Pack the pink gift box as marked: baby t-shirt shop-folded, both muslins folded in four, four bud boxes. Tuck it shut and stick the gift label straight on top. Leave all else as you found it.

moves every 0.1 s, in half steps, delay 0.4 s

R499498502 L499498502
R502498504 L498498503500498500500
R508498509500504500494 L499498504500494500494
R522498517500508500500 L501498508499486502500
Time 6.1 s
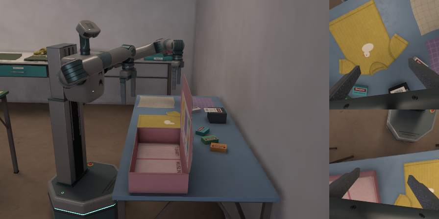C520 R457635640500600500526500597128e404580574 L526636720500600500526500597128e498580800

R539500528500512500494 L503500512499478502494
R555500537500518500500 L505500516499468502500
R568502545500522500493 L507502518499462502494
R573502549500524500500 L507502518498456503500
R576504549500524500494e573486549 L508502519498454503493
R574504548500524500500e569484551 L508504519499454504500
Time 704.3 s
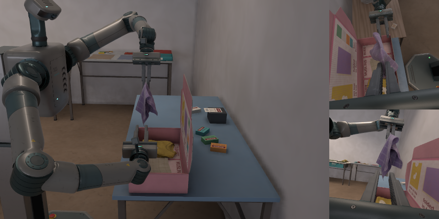C520 R483629536498481598600500502026e415618427 L485600575501586448400500498008e455533689

hold
hold
hold
hold
R499500504 L497494500
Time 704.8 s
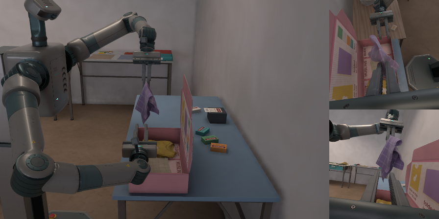C520 R483629536498479598600500502026e415619427 L485600575501585448400500498008e455533690

R501500508500498500500 L497490500
R504502518503494500500 L497482500
R505504526504490501503 L498476503e495488496
R506506538507488501500 L498468503
R507506543507486501500 L498464503
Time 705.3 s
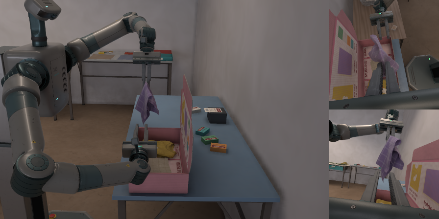C520 R483629536498479598600500502026e415619427 L485599575501585447400500498008e455533690

R504504546507484501500 L496466502
R504502546507482501505e555524550 L496468502
R504500546507482501500e556522551 L497474500
R503498548509482502500e554520552 L499478502
R503496548507486501500
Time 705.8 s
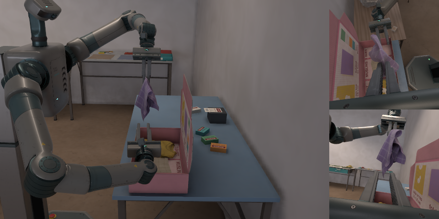C520 R485630543490475596599500510029e421623432 L485594575502585447400500498008e453531690

R502494550
R498492549 L496496502
R493488548
R487484546
R486482545500500500500
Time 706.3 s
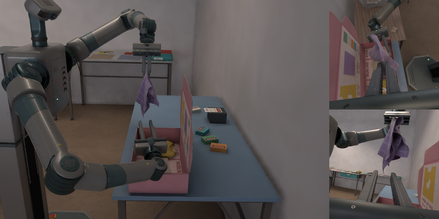C520 R486630552479469593598500522034e431628442 L485590575501585447400500498008e452529690

R484480541
R486482535
R488486526
R489490517
R493494509
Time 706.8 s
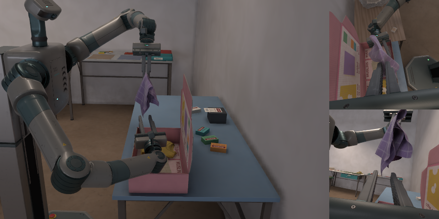C520 R484628562478469593597500523034e434630446 L485590575501585447400500498008e452529690

hold
hold
hold
hold
L497498500
